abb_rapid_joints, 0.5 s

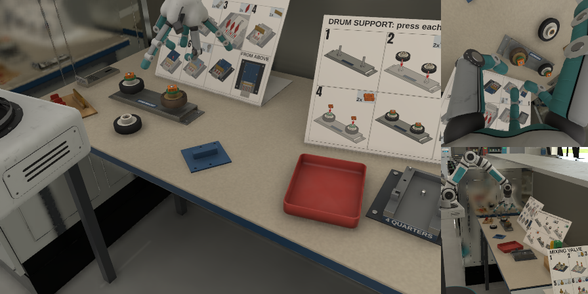R joints 7 26 108 21 46 -82, 580 1 1057, 7 25 -97, 49 83 25, 40, tips 0 -31 133, 112 -36 130, 15 21 132, -15 21 132, -112 -36 130. Torso joints 787. Camera -155 -517 1402, 71 41 -58, 47 -88 -6
MoveAbsJ [7.1,25.7,108.4,20.9,45.6,-81.6], vmax, fine, tool0;
g_MoveTo 39.5;
Set_thumb [0.0,-31.0,133.4];
Set_index [111.5,-36.3,129.8];
Set_middle [15.1,21.3,131.8];
Set_ring [-15.2,21.4,131.8];
Set_little [-111.5,-36.3,129.8];
Set_torso [786.7];

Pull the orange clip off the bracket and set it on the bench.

MoveAbsJ [-6.1,37.1,99.4,0.4,43.6,-76.3], vmax, fine, tool0;
g_MoveTo 40.2;
Set_thumb [0.0,-28.6,132.9];
Set_index [113.2,-36.5,129.1];
Set_middle [16.8,22.7,133.0];
Set_ring [-16.8,22.7,133.0];
Set_little [-113.2,-36.5,129.1];
